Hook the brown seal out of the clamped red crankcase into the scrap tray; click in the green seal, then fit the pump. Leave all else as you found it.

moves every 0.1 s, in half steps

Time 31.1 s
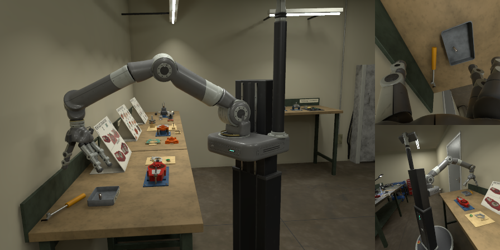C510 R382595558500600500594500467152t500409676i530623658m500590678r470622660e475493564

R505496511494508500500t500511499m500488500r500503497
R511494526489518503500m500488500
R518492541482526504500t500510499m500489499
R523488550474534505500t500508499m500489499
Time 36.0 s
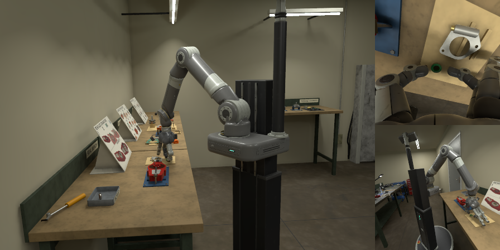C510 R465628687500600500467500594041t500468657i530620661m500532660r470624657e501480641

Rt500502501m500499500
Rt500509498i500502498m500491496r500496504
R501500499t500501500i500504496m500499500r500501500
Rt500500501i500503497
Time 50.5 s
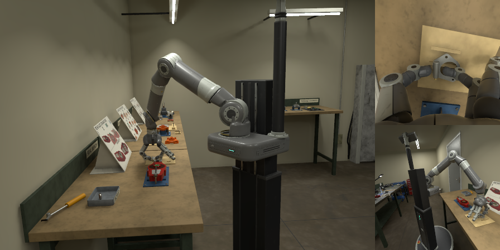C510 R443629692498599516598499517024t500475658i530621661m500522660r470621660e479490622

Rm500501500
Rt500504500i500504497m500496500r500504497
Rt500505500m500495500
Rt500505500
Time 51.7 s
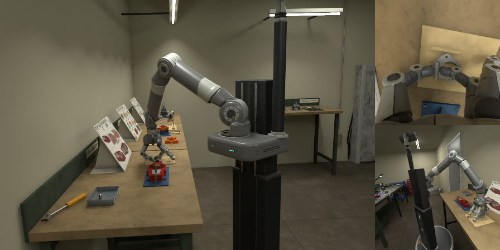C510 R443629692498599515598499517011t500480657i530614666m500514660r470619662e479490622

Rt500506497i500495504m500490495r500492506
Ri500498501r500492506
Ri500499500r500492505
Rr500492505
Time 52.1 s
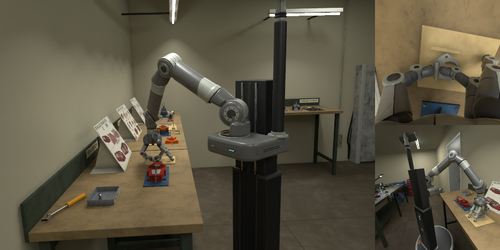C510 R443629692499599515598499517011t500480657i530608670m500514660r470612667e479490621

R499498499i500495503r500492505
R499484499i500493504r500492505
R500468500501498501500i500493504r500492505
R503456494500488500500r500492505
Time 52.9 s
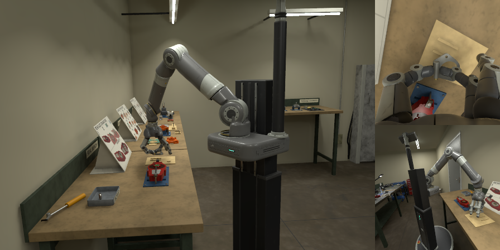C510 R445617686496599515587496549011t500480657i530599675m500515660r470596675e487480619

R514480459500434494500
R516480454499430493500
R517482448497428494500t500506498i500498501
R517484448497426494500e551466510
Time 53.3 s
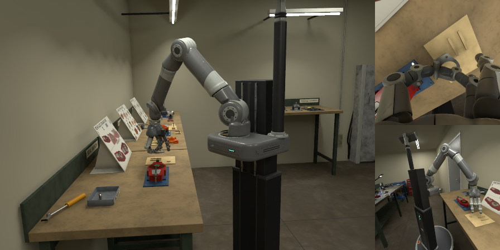C510 R448613675493599512548493587011t500481658i530596676m500515660r470594676e496471619

R518484447500426494500e548470507
R518486444500426494500
R517490442499426493500
R517492445499426493500
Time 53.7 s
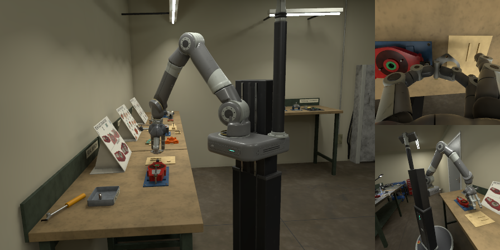C510 R452610663491599508491491599011t500481658i530595676m500515661r470594676e506465619

R517494445499426493500
R518496444499426493500
R518500444499426493500
R517502445499426493500
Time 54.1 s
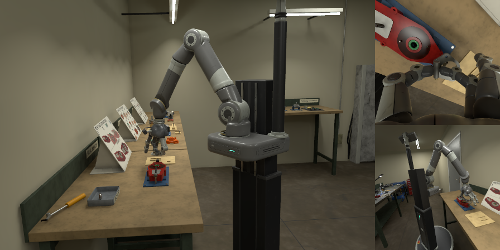C510 R456610650493600504437493578011t500481658i530595676m500515661r470594676e512462619

R517504448499426493500
R514506451499428493500
R514508454499430493500e510500510
R511510459499436496500
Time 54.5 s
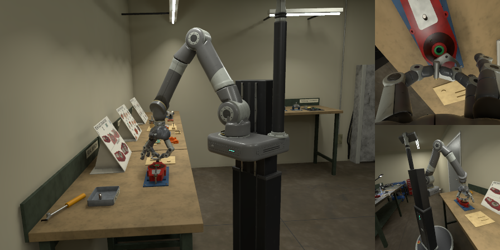C510 R459611641497600501408497538011t500481658i530595676m500515661r470594676e514461619

R512510466499444496500m500489493
R509510472499454496500
R506514477499464496500
R503520486500476497500
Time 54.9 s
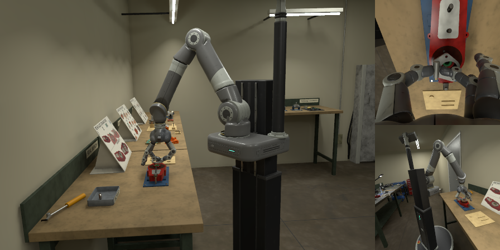C510 R461614634500600500400500502011t500481658i530595676m500515661r470594676e514462620

R503524492500486500500
R501516496
R501504499500500500500
hold
hold
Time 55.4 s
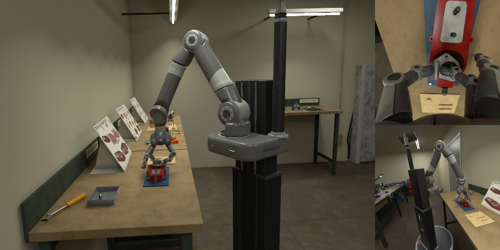C510 R462617633500600500400500495011t500481658i530595676m500515661r470594676e511463621

hold
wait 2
R499500501
R500502503500498500500
hold
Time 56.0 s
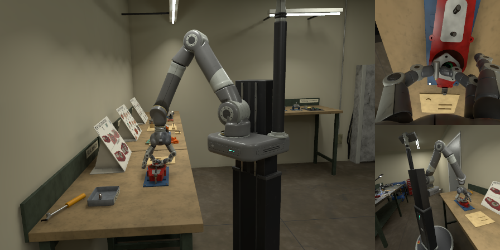C510 R462617633500600500400500495011t500481658i530595676m500515661r470594676e511463622

R500504500
R500506500
R500506500
R500504500
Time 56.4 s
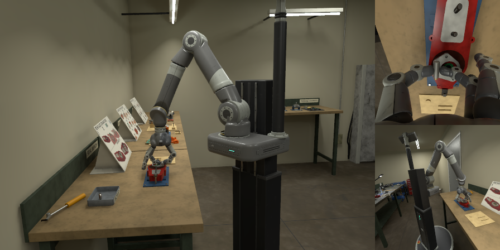C510 R462618633500600500400500495011t500481658i530595676m500515660r470594676e510464622

R500504500
hold
hold
R500500500
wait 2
Rt500504498m500491495
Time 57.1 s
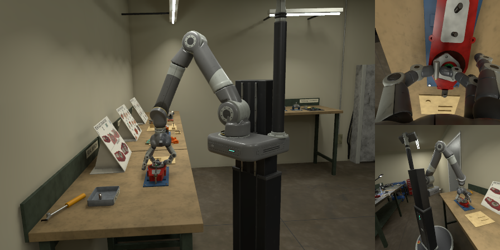C510 R462619633500600500400500495011t500481658i530595676m500515660r470594676e510464622

Rt500501499m500497498
Rt500499500m500501500
Rt500498500m500502500
Rt500496500m500504500
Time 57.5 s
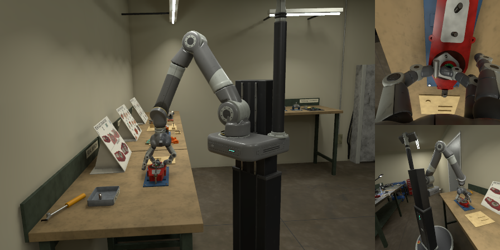C510 R462619633500600500400500495013t500480658i530595676m500516660r470594676e510464622

Rt500495500i500507497m500507500r500507497
Rt500497500i500517491r500518490
Ri500521487r500518490
Ri500519487r500516490
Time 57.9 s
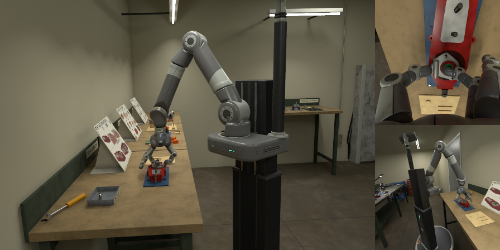C510 R462619633500600500400500495022t500476658i530612667m500522660r470610667e510464622

Ri500512491r500512492
R500498500t500497500i500510492m500503500r500510493
R500480500t500489500m500511500r500509493
R503460500t500484505m500516505
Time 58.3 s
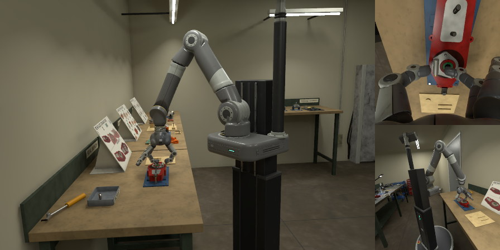C510 R462616634500600500400500495033t500471658i530623658m500527661r470622659e511463622

R507444499i500502498
R510436496
R513432496
R516434493
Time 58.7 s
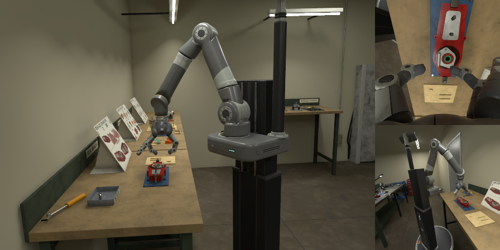C510 R464602633499600500400499495054t500460663i530624657m500538665r470624657e522457615

R516446493
R513460493
R507478499
hold
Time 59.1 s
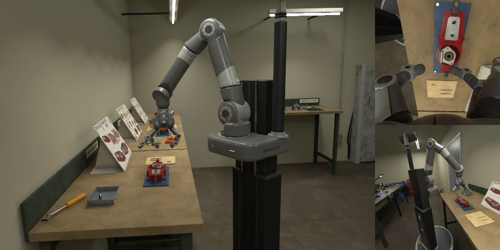C510 R467594632500600500400500495055t500460663i530625657m500538665r470624657e530453608

hold
hold
hold
hold
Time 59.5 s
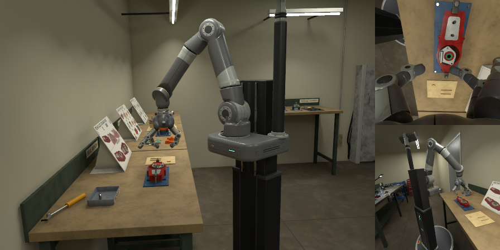C510 R467594632500600500400500495055t500460663i530625657m500538665r470624657e530453609

hold
hold
hold
hold
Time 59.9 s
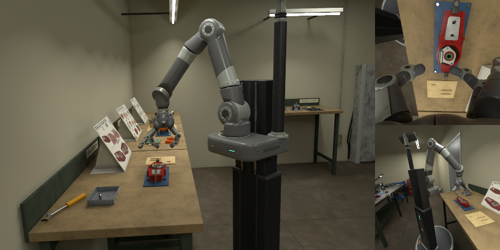C510 R467594632500600500400500495055t500460663i530625657m500538665r470624657e530453609

done
